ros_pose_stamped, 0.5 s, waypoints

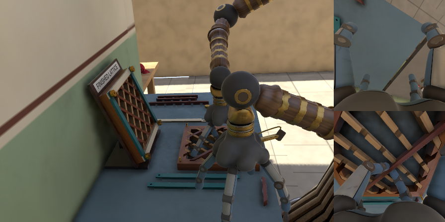R 517 99 37, -1 0 -100, -70 71 0, 6, tips 0 -13 178, 149 0 155, 0 13 178, -149 0 155. L 479 562 169, 0 0 -100, -94 34 0, 195, tips 0 110 179, 110 0 179, 0 -110 179, -110 0 179. Base. Camera 527 1216 713, 16 -89 -42, -99 -14 -9
right_pose: {position: {x: 0.5166, y: 0.0989, z: 0.0371}, orientation: {x: 0.379, y: -0.926, z: 0.001, w: 0.003}}
right_gripper: {position: 0.0064}
right_thumb: {thumb_x: 0.0000, thumb_y: -0.0127, thumb_z: 0.1778}
right_index: {index_x: 0.1489, index_y: 0.0000, index_z: 0.1546}
right_middle: {middle_x: 0.0002, middle_y: 0.0134, middle_z: 0.1777}
right_ring: {ring_x: -0.1490, ring_y: -0.0001, ring_z: 0.1545}
left_pose: {position: {x: 0.4791, y: 0.5622, z: 0.1695}, orientation: {x: 0.575, y: -0.818, z: -0.001, w: 0.000}}
left_gripper: {position: 0.1954}
left_thumb: {thumb_x: 0.0000, thumb_y: 0.1097, thumb_z: 0.1788}
left_index: {index_x: 0.1098, index_y: 0.0000, index_z: 0.1788}
left_middle: {middle_x: 0.0000, middle_y: -0.1098, middle_z: 0.1788}
left_ring: {ring_x: -0.1098, ring_y: 0.0000, ring_z: 0.1788}
base: {forward: 0.0000, left: 0.0000, turn_left: 0.000}

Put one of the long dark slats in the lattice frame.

right_pose: {position: {x: 0.5166, y: 0.0994, z: 0.0293}, orientation: {x: 0.379, y: -0.926, z: 0.001, w: 0.003}}
right_gripper: {position: 0.0058}
right_thumb: {thumb_x: 0.0000, thumb_y: -0.0136, thumb_z: 0.1777}
right_index: {index_x: 0.1491, index_y: 0.0000, index_z: 0.1543}
right_ring: {ring_x: -0.1492, ring_y: -0.0001, ring_z: 0.1542}
left_pose: {position: {x: 0.4792, y: 0.5623, z: 0.1693}, orientation: {x: 0.575, y: -0.818, z: -0.002, w: 0.000}}
base: {forward: 0.0000, left: -0.0001, turn_left: 0.000}
